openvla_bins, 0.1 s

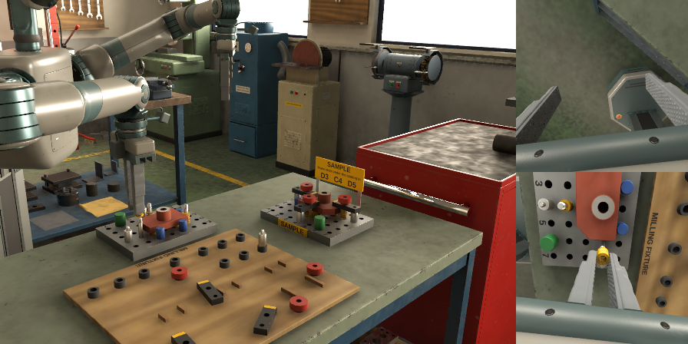R -276 78 1182, -1 95 31, 61 25 -75, 17. L -99 -252 1654, -1 95 31, -2 31 -95, 128. Base. Camera 540, 1 -95 -31

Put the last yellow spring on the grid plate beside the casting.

128 131 129 128 128 128 19 128 128 128 128 128 128 255 128 128 128
